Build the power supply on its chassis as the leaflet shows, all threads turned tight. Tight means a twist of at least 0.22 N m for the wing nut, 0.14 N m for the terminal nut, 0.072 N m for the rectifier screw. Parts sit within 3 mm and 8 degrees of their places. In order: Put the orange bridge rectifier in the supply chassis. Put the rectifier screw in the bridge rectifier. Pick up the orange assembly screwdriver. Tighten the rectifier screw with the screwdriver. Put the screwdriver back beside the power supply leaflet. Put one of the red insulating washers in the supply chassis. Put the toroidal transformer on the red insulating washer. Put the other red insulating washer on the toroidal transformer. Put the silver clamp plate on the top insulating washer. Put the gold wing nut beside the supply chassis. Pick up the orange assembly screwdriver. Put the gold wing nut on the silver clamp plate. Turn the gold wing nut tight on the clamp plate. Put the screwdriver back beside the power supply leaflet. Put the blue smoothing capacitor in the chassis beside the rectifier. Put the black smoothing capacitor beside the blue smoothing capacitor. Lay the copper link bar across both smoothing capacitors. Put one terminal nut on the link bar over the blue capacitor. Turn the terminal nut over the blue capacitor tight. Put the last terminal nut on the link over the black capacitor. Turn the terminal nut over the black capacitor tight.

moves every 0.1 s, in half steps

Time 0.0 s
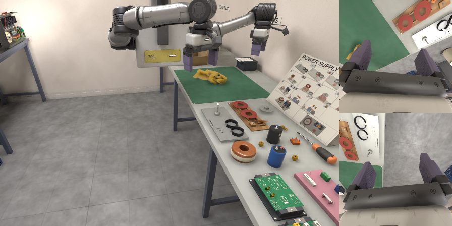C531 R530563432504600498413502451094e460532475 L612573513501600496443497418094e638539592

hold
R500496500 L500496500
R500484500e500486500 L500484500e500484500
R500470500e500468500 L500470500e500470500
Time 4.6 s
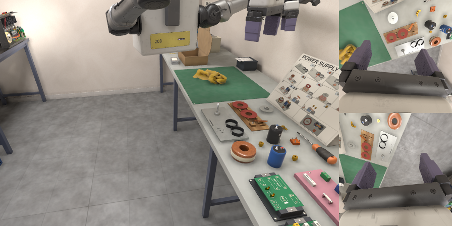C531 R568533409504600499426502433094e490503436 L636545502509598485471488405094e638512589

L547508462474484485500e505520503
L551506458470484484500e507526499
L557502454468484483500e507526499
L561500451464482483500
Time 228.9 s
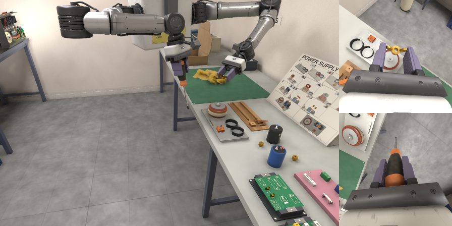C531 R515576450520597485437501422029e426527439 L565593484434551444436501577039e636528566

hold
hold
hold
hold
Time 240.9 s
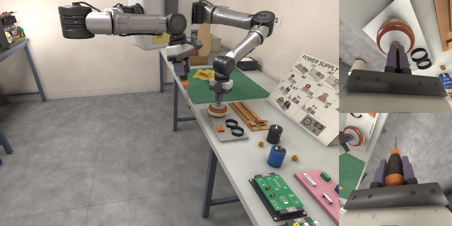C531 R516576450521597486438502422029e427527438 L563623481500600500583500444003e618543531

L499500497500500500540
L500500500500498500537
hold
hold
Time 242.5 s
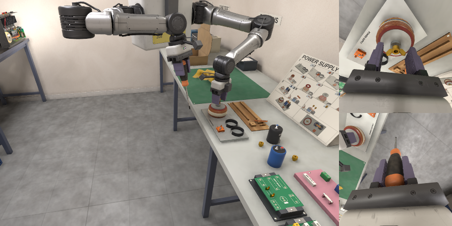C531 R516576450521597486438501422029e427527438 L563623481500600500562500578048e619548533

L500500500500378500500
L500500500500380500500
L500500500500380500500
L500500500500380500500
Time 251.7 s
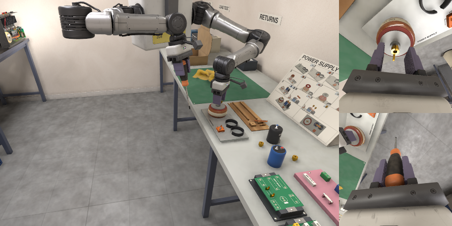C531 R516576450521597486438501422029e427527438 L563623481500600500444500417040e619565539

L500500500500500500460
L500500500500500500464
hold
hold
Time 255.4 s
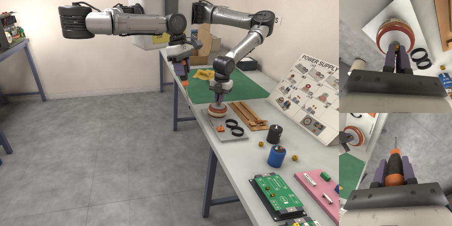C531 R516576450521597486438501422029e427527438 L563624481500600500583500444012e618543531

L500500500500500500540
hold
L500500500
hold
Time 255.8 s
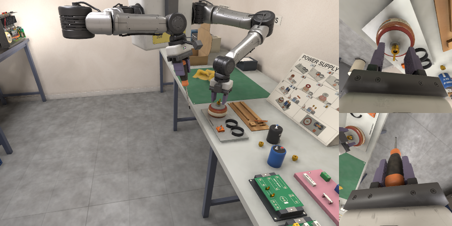C531 R516576450521597486438501422029e427527438 L563624481500600500583500444047e618543531

hold
L500500500500492500500
L500500500500452500500
L500500500500408500500
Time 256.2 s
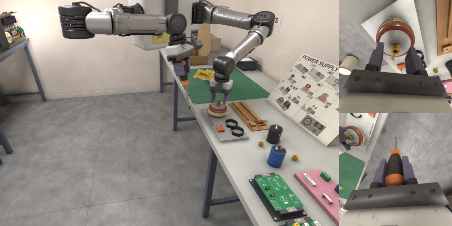C531 R516576450521597486438501422029e427527438 L563624481500600500593500463048e618543531

L500500500500384500500
L500500500500380500500e501510503
L500500500500378500500
L500500500500380500500
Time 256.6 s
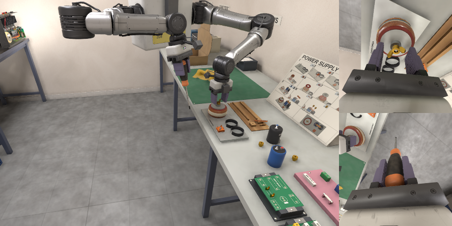C531 R516576450521597486438501422029e427527438 L563624481500600500589500546048e618546532

L502500501500380500500
L502500501500378500500
L500500500500378500500
L498500499500378500500e502514505
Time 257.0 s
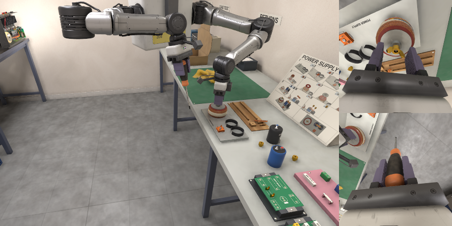C531 R516576450521597486438501422029e427527438 L563624481500600500524500597048e619550534

L500500500500380500500
L500500500500380500500
L500500500500380500500
L500502500500380500500
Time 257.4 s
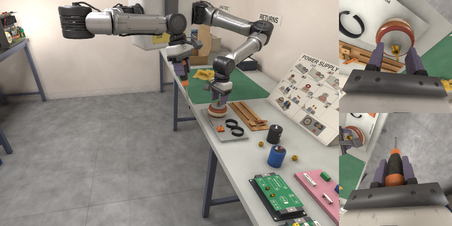C531 R516576450520597486438501422029e427527438 L563624481500600500443500582048e619554535

L500500500500380500500
L500500500500378500500e501516507
L500500500500380500500
L500500500500378500500
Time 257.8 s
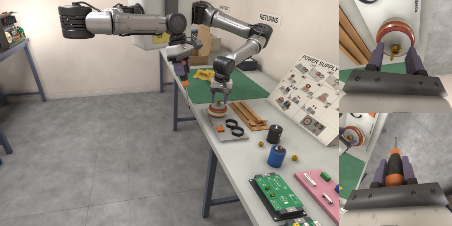C531 R516576450521597486438501422029e427527438 L563624481500600500400500510048e619558537

L499502502501378498500
L498500499501380498500
L499500497500380500500
L500500500500388500500e498518508
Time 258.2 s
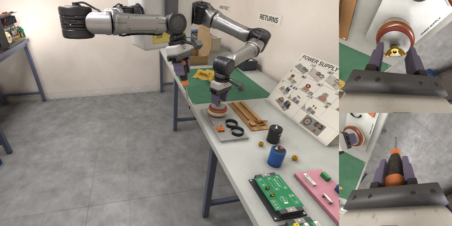C531 R516576450521597486438501422029e427527438 L563624481500600500427500432048e619564539

L502500501500426500500
L500500500
hold
hold
L500500500500500500486
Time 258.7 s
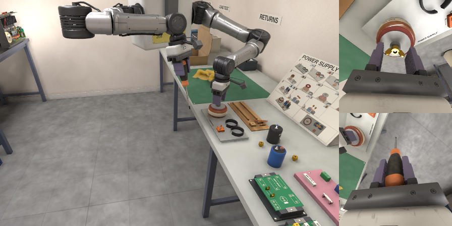C531 R516576450521597486438501422029e427527438 L563624481500600500444500417048e619565539

hold
hold
hold
hold
hold
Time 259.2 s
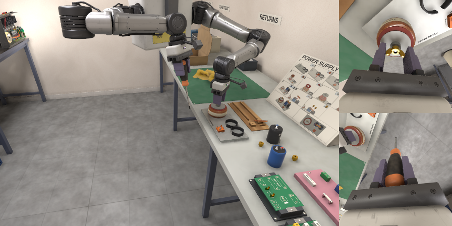C531 R516576450521597486438501422029e427527438 L563624481500600500444500417039e619565539

L498500499498508499500
L498500499500548500500
L498500499500592500490
L498500499500616500500
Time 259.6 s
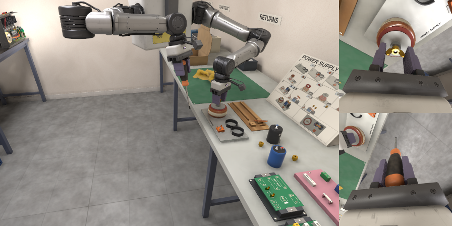C531 R516576450521597486438501422029e427527438 L563624481500600500421500439039e619563538

L500500500500620500500
L500500500500620500500
L500500500500622500500e502472490
L500500500500620500500
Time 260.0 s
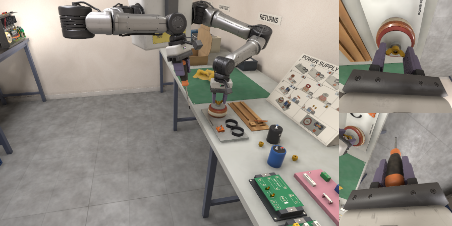C531 R516576450521597486438501422029e427527438 L563624481500600500402500519039e619558537

L500500500500620500500
L500500500500620500500
L501500498500622500500
L501500498500622500500
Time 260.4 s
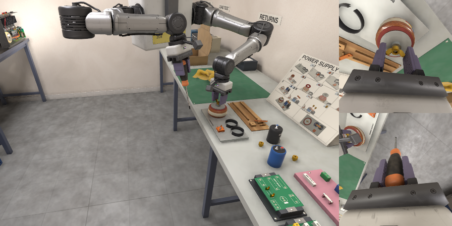C531 R516576450521597486438501422029e427527438 L563624481500600500450500587039e619554535

L501500498500622500500e498474490
L501500498500620500500
L501500498500620500500
L501500498500620500500
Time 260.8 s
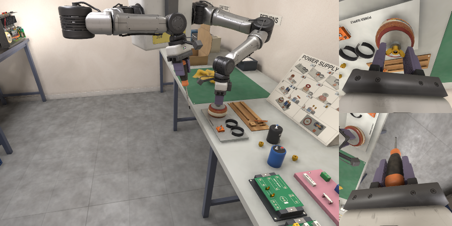C531 R516576450521597486438501422029e427527438 L563624481500600500533500594039e619550534

L501500498500622500500
L501500498500622500500
L501500498500620500500
L501500498500620500500e495480491
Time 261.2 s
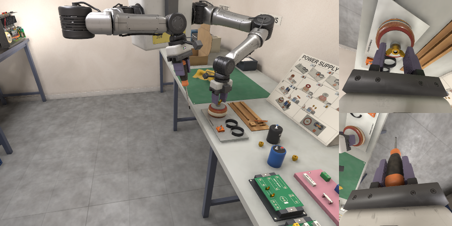C531 R516576450521597486438501422029e427527438 L563624481500600500593500537039e619547533

L501500498500620500500
L501500498500620500500
L501500498498614499500
L499500497498574499500
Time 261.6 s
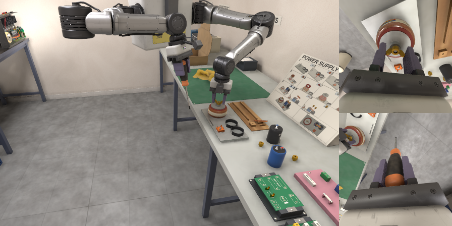C531 R516576450521597486438501422029e427527438 L563624481500600500590500455039e618543531

L499498497500530500500
hold
hold
L499498497498500499510
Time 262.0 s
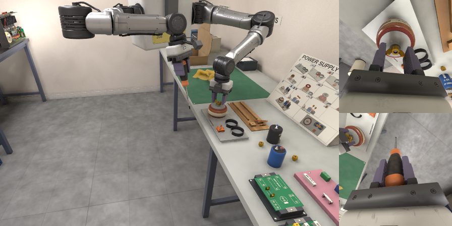C531 R516576450521597486438502422029e427527438 L563624481500600500583500444039e618543531

hold
hold
hold
L500502500500492500500
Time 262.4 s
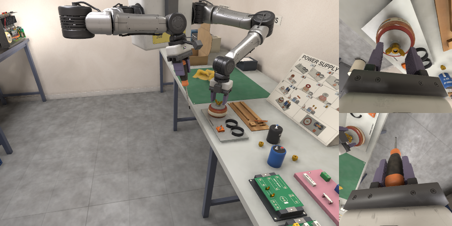C531 R516576450521597486438501422029e427527438 L563624481500600500583500444049e618543531

L502502501500452500500
L500500500500408500500e503504504
L500500500500384500500
L500500500500380500500
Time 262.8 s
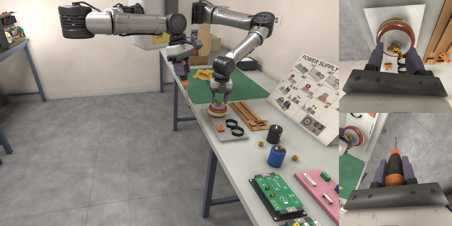C531 R516576450521597486438501422029e427527438 L563624481500600500600500504049e618544531

L500500500500378500500
L499500502500380500500
L500500500500380500500
L500502500500378500500e502516505
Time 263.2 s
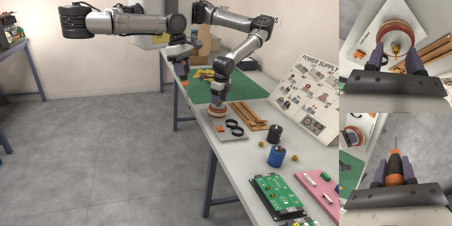C531 R516576450521597486438501422029e427527438 L563624481500600500562500578049e619548533

L500500500500378500500
L500500500500380500500
L500500500500380500500
L500500500500380500500e503516508
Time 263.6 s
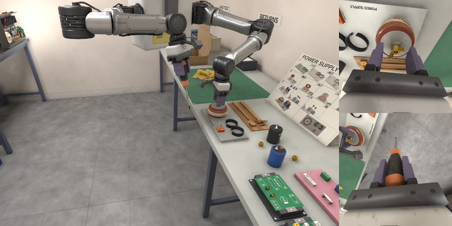C531 R516576450521597486438501422029e427527438 L563624481500600500482500598049e619552534

L500500500500378500500
L500500500500378500500
L500500500500380500500
L500500500500380500500
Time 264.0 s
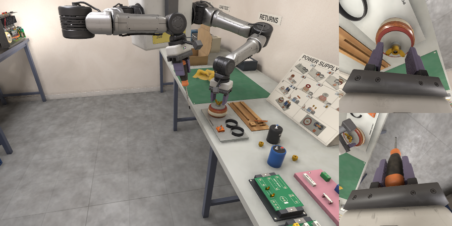C531 R516576450521597486438501422029e427527438 L563624481500600500414499550049e619556536

L500500500500380500500e499518506
L500500500501378498500
L500500500501380498500
L500500500500380500500
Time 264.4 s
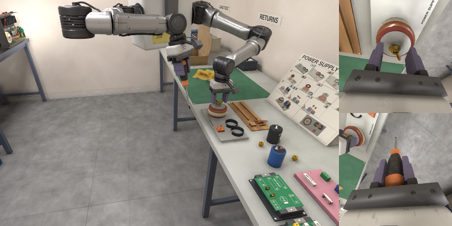C531 R516576450521597486438501422029e427527438 L563624481500600501405500468049e619561537

L500500500498380499500
L500500500500386500500e498520508
L500500500500426500500
hold
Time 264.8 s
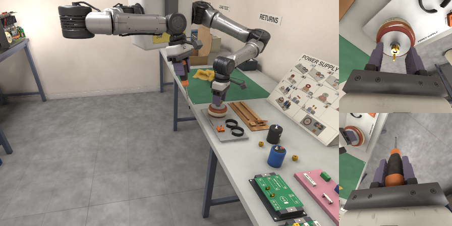C531 R516576450521597486438501422029e427527438 L563624481500600500444500417049e619565539

L500500500
hold
L500500500500500500460
L500500500500500500460
L500500500500500500460
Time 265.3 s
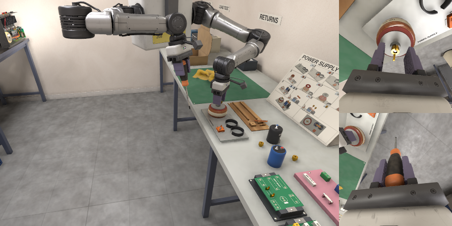C531 R516576450521597486438501422029e427527438 L563624481500600500444500417038e619565539

L500500500500500500460
L500500500500500500466
hold
hold
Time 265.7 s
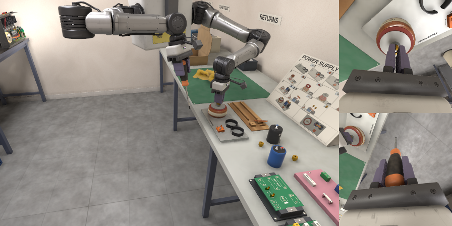C531 R516576450521597486438501422029e427527438 L563624481500600500444500417004e619565539

hold
L498500499500508500500
L498500499500548500500
L498500499500592500500
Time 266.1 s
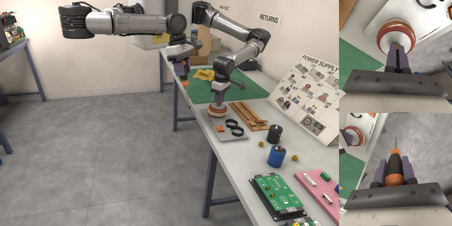C531 R516576450521597486438501422029e427527438 L563624481500600500427500431003e619564539

L498500499500616500500
L500500500500620500500
L500500500500622500500e502472490
L500500500500620500500
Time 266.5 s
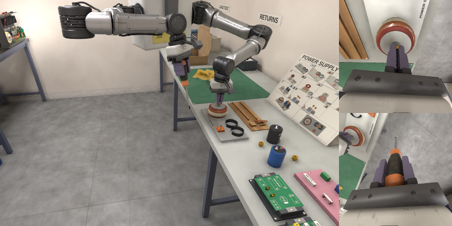C531 R516576450521597486438501422029e427527438 L563624481500600500400500509003e619559537

L500500500500620500500
L500500500500620500500
L500500500500622500500
L500500500500620500500e498476490
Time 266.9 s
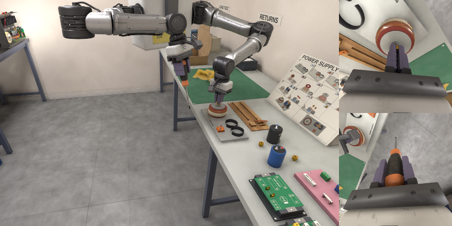C531 R516576450521597486438501422029e427527438 L563624481500600500441500581003e619555536

L501500498500620500500
L501500498500622500500
L501500498500622500500
L501500498500620500500
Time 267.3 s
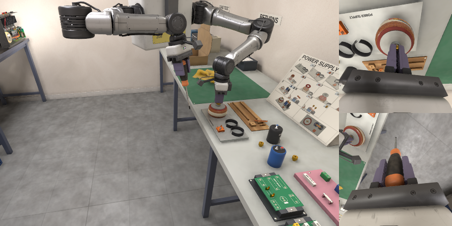C531 R516576450521597486438501422029e427527438 L563624481500600500523500597003e619551534

L501500498500620500500e499476493
L501500498500622500500
L501500498500622500500
L501500498500622500500
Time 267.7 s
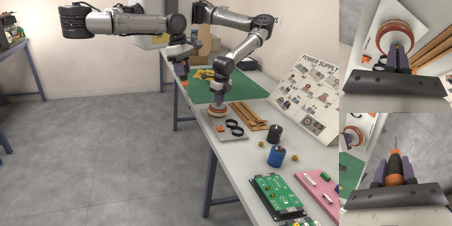C531 R516576450521597486438501422029e427527438 L563624481500600500589500546003e618547532

L501500498500622500500
L501500498500620500500
L501500498500622500500
L499500497500614500500e494484490
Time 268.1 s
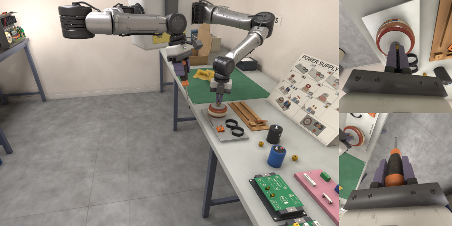C531 R516576450521597486438501422029e427527438 L563624481500600500593500464003e618544531

L499500497500574500500
hold
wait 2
L499500497500500500540
L499500497500500500540
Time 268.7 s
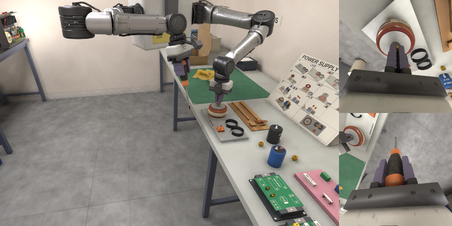C531 R516576450521597486438502422029e427527438 L563624481500600500583500444003e618543531

L499500497500498500540
L500500500500498500540
L499500502500500500532
hold
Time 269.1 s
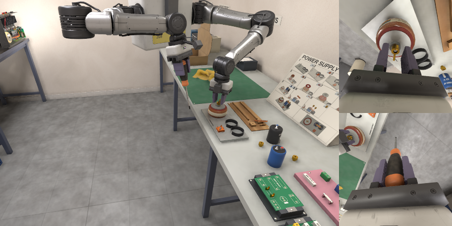C531 R516576450521597486438501422029e427527438 L563624481500600500583500444034e618543531

hold
hold
hold
hold
L501500498500472500500
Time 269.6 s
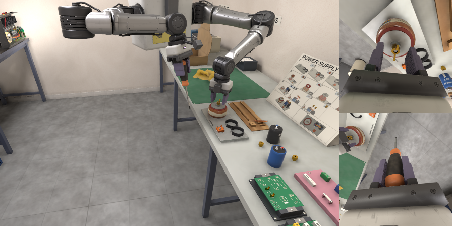C531 R516576450521597486438501422029e427527438 L563624481500600500583500444048e617543531

L501500498500424500500
L500500500500388500500
L500500500500376500500e504512506
L500500500500374500500
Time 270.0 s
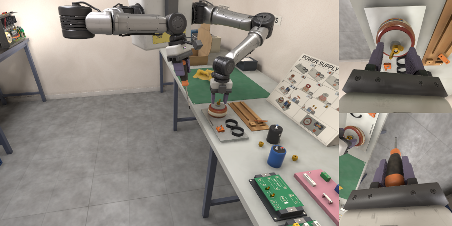C531 R516576450521597486438501422029e427527438 L563624481500600500600500508048e618545532

L500500500500374500500
L500500500500374500500
L502500501500372500500e502516505
L500500500500374500500
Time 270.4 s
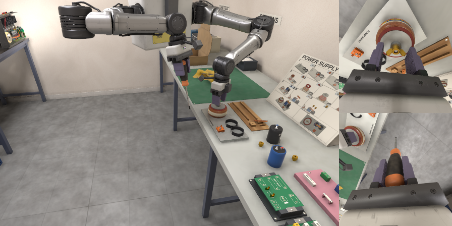C531 R516576450520597486438501422029e427527438 L563624481500600500556500583048e619549533

L500500500500374500500
L500500500500374500500
L500500500500374500500
L500500500500374500500e501518507
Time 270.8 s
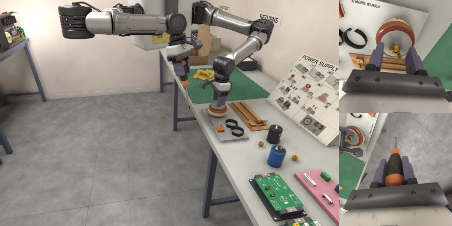C531 R516576450521597486438501422029e427527438 L563624481500600500471500596048e619553535

L500502500500372500500
L500500500500400500500
L500502500500448500500
hold
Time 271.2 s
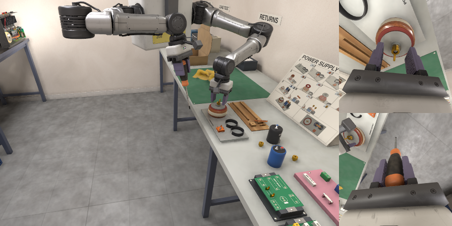C531 R516576450521597486438501422029e427527438 L563624481500600500417500556048e619556536

L500500500
hold
L500500500500500500460
L500500500500500500460
L500500500500500500460
